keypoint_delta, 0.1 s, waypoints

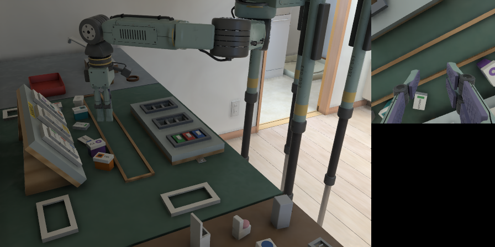R -236 467 961, 1 100 0, -3 0 -100, 43. Base. Camera 540, 0 47 88, 100 0 0

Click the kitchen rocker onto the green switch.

R443507520505499505489499497 B500500500
